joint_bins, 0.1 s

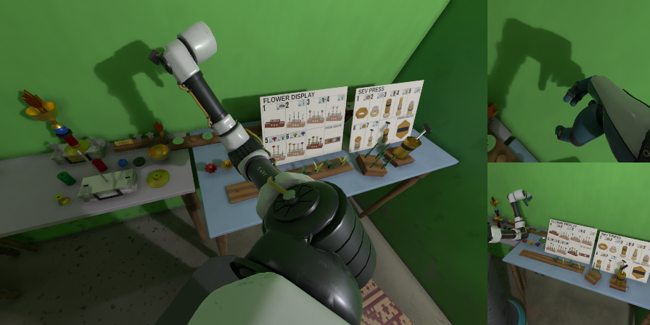R joints 47 36 100 15 -85 15, 605 -490 334, 34 -20 -92, 87 -30 39, 44, tips 15 17 124, 23 76 126, 6 77 125, -10 40 66, -21 39 60. Torso joints 305. Base. Head -56 47. Camera 83 -83 622, 32 -56 -77, -83 -56 6

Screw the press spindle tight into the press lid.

128 128 128 128 128 128 118 128 128 128 128 128 128 128 128 128 128 128 128 128 128 128 128 132 134 133 128 128
